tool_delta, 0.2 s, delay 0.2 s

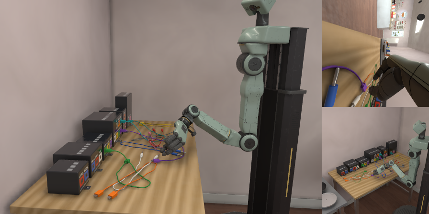R 22 469 1224, -76 62 -19, 21 -5 -98, 11, tips 19 35 149, 21 77 150, 8 53 89, -13 49 79. Base. Camera 525, 0 20 98, 100 -1 0

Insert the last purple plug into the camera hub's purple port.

R501500502500500500503t500498500i500502500m500500500r500500500 B500500500
